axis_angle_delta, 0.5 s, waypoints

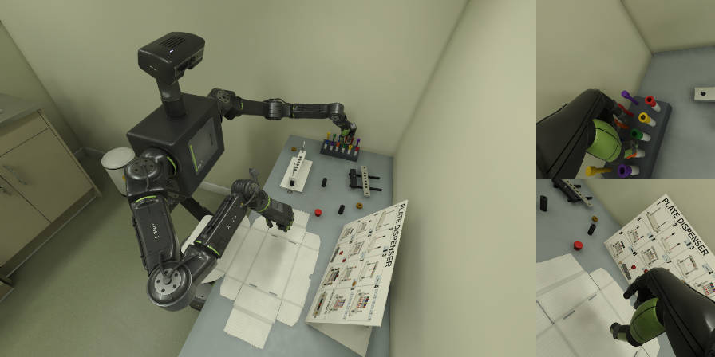R 414 -104 173, 0 0 -100, 94 34 0, 28, tips 15 17 124, 15 76 125, 6 43 74, -10 40 66, -21 39 59. L 577 548 102, 0 0 -100, -66 -75 0, 14, tips 15 -26 124, 15 -68 125, 6 -44 75, -10 -40 66, -21 -39 60. Base. Camera 525 -574 897, -22 66 -72, 95 32 1

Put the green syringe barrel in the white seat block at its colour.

right position: 0.0 0.0 0.0; gripper: 2.7; thumb: 0.0 -0.1 0.0; index: 0.0 0.1 0.0; middle: 0.0 0.0 0.0; ring: 0.0 0.0 0.0; little: 0.0 0.0 -0.1
left position: 0.1 -0.1 -2.7; gripper: 0.9; thumb: 0.0 -0.4 0.0; index: 0.0 0.4 0.0; middle: 0.0 0.0 0.0; ring: 0.0 0.0 0.0; little: 0.0 0.0 0.0
base: 0.0 0.0 0.0
